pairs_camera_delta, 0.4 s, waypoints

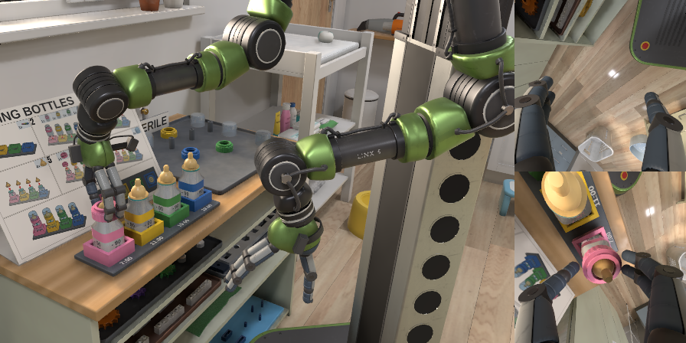R -297 71 966, 8 96 27, 65 16 -74, 60, tips 0 -39 145, 12 38 147, -12 38 146. L 24 205 873, -34 87 34, 92 25 29, 126, tips 0 75 145, 12 -74 147, -12 -74 147. Base. Camera 592, 5 -91 -41

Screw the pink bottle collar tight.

R: position x=+1 y=+1 z=-1 rotation rx=+2.8 ry=-47.6 rz=-21.3 grip=+1 thumb thumb_x=+0 thumb_y=+0 thumb_z=+0 index index_x=+0 index_y=+1 index_z=+0 middle middle_x=+0 middle_y=+0 middle_z=+0 | L: position x=+0 y=+0 z=+0 rotation rx=-0.1 ry=+0.0 rz=+0.0 | base forward=+0 left=+0 turn_left=+0.0
